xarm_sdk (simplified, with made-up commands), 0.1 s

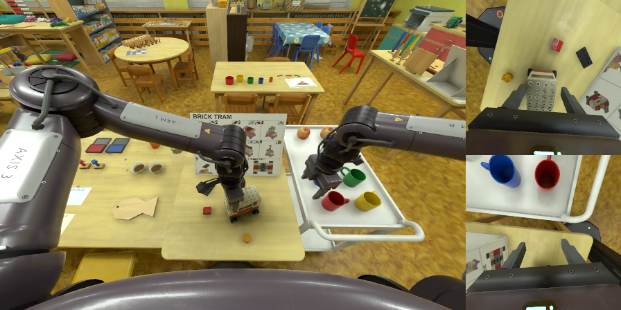R 405 -289 157, 0 0 -100, -98 -17 0, 73. L 375 2 133, 0 1 -100, 95 32 1, 73. Base. Head -1 50. Camera 133 -4 668, 64 -1 -77, -1 -100 0
right.set_servo_cartesian([405.1, -289.4, 156.7, 179.9, 0.1, -80.0])
right.set_gripper_position(563)
left.set_servo_cartesian([375.0, 1.6, 133.4, 179.6, -0.4, 108.8])
left.set_gripper_position(562)
base.move(0.0, 0.0, 0.0)
head.move(-0.7, 50.1)

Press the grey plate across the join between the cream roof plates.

right.set_servo_cartesian([405.2, -288.9, 156.8, 179.9, 0.1, -80.0])
left.set_servo_cartesian([372.5, 44.8, 140.9, 179.7, -0.5, 107.3])
